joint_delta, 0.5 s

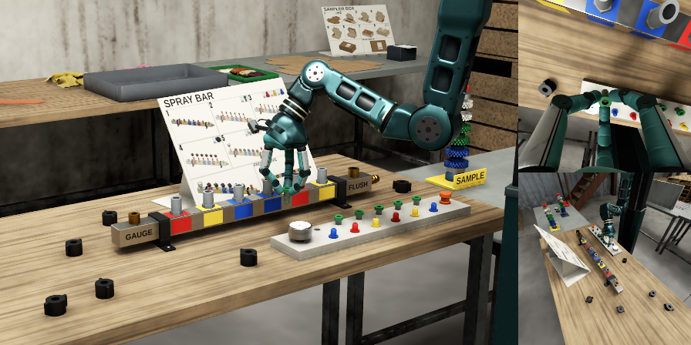R joints -9 2 111 29 -85 137, 413 108 119, 0 0 -100, -53 -85 1, 15, tips 0 -15 152, 14 8 152, -15 8 152. Torso joints 823. Base. Camera -575 1468 647, 59 -76 -28, -79 -62 0

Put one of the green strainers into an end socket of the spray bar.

R405677306413586642485t500507497i490495495m509494495 B500500500
